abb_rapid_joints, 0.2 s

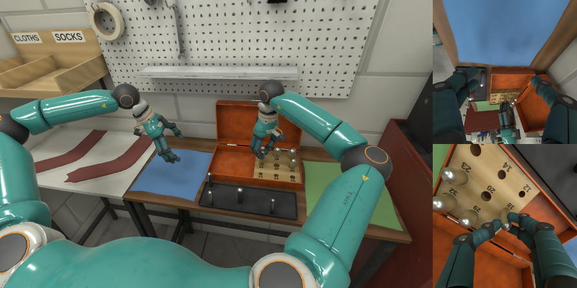R joints 117 66 -62 87 -84 100 99, 585 -202 84, 4 4 -100, -65 76 1, 7, tips 0 -13 145, 12 12 147, -12 10 146. L joints 140 76 -89 107 -64 64 63, 531 92 132, 18 -42 -89, 98 8 16, 90, tips 0 54 146, 12 -53 147, -12 -53 147. Torso joints 317. Base. Camera -34 -179 596, 77 18 -61, 17 -98 -7
T_ROB_R: MoveAbsJ [116.9,65.6,-62.1,87.1,-83.8,100.4,99.2], vmax, fine, tool0;
T_ROB_R: g_MoveTo 7.2;
T_ROB_R: Set_thumb [0.0,-13.5,144.6];
T_ROB_R: Set_index [11.5,11.8,146.5];
T_ROB_R: Set_middle [-11.5,9.9,146.3];
T_ROB_L: MoveAbsJ [139.7,75.6,-88.6,107.4,-64.4,64.1,62.8], vmax, fine, tool0;
T_ROB_L: g_MoveTo 89.6;
T_ROB_L: Set_thumb [0.0,53.9,145.6];
T_ROB_L: Set_index [11.5,-52.8,146.5];
T_ROB_L: Set_middle [-11.5,-52.9,146.5];
Set_torso [317.4];
Set_base [0.0,0.0,0.0];

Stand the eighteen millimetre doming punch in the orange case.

T_ROB_R: MoveAbsJ [116.1,65.6,-62.2,87.4,-84.0,99.7,99.2], vmax, fine, tool0;
T_ROB_R: g_MoveTo 0.0;
T_ROB_R: Set_thumb [0.0,-6.9,141.5];
T_ROB_R: Set_index [11.5,5.8,144.4];
T_ROB_R: Set_middle [-11.5,5.3,144.0];
T_ROB_L: g_MoveTo 89.9;
T_ROB_L: Set_thumb [0.0,54.1,145.5];
T_ROB_L: Set_index [11.5,-52.8,146.3];
T_ROB_L: Set_middle [-11.5,-53.2,146.5];
Set_base [-0.2,0.1,0.0];
